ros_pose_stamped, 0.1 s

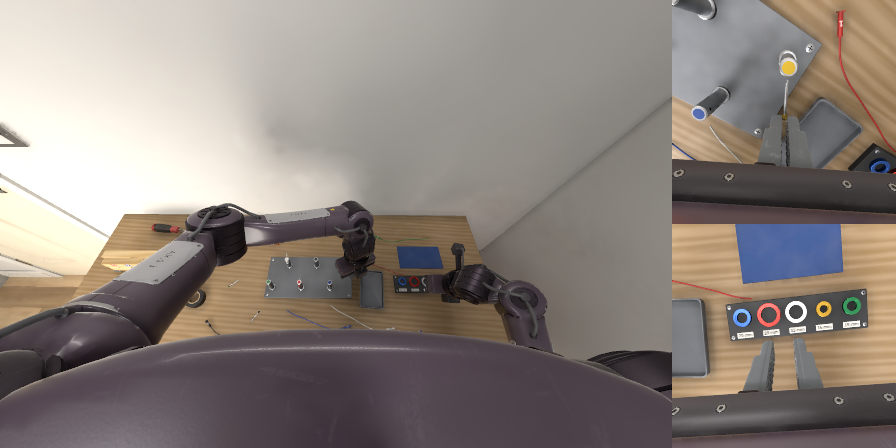R 334 -297 114, 29 0 -96, -3 -100 -1, 19. L 384 -57 71, -1 0 -100, 44 -90 -1, 4. Base. Head 0 57. Camera 124 -2 784, 54 0 -84, 0 -100 0
right_pose: {position: {x: 0.3338, y: -0.2965, z: 0.1137}, orientation: {x: -0.989, y: 0.015, z: -0.149, w: 0.004}}
right_gripper: {position: 0.0193}
left_pose: {position: {x: 0.3839, y: -0.0574, z: 0.0709}, orientation: {x: -0.975, y: -0.224, z: 0.003, w: 0.002}}
left_gripper: {position: 0.0043}
base: {forward: 0.0000, left: 0.0000, turn_left: 0.000}
head: {pan: 0.001, tilt: 1.001}

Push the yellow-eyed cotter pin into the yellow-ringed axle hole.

right_pose: {position: {x: 0.3339, y: -0.2964, z: 0.1137}, orientation: {x: -0.989, y: 0.015, z: -0.149, w: 0.004}}
left_pose: {position: {x: 0.3869, y: -0.0563, z: 0.0711}, orientation: {x: -0.975, y: -0.224, z: 0.003, w: 0.003}}
left_gripper: {position: 0.0003}
base: {forward: 0.0000, left: 0.0002, turn_left: 0.000}
